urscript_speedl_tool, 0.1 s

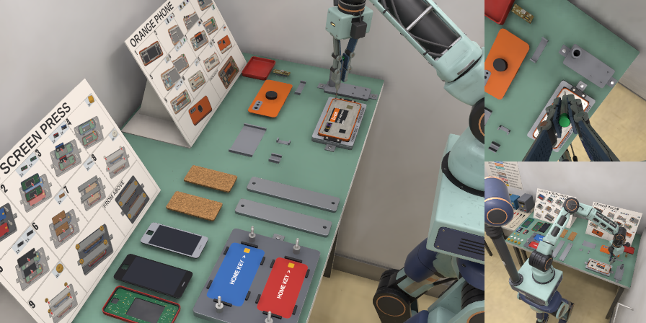R 269 830 1340, -2 100 0, 88 2 47, 11. Base. Camera 933, 1 64 76, 100 -2 0

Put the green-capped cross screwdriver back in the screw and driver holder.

speedl(in_tool([-0.002, 0.007, -0.063, 0.03, -0.04, -0.91]), a=5)
rq_move(255)
set_base([0.000, 0.000, 0.00])
